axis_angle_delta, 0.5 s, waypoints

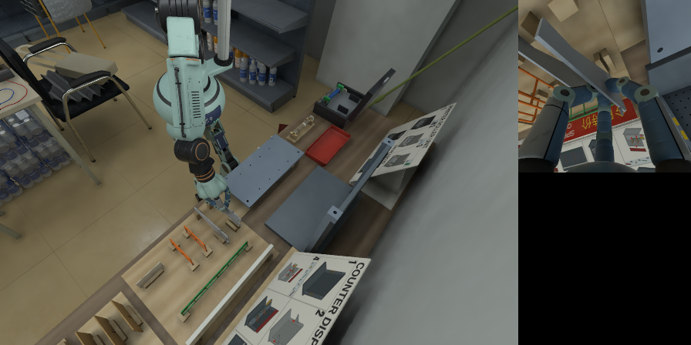R 512 -245 102, 37 8 -93, 69 65 33, 0, tips 0 -6 145, 9 4 146, -5 2 146. Base. Camera 872 -450 898, -40 41 -82, 65 75 5

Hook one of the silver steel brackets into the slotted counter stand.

position: 0.5 2.2 3.0; rotation: 0.51 0.40 0.76 0.1; gripper: 3.4; thumb: 0.0 2.4 -1.7; index: -3.2 -1.7 -2.7; middle: 3.2 -1.8 -3.1
base: 0.0 0.0 0.0
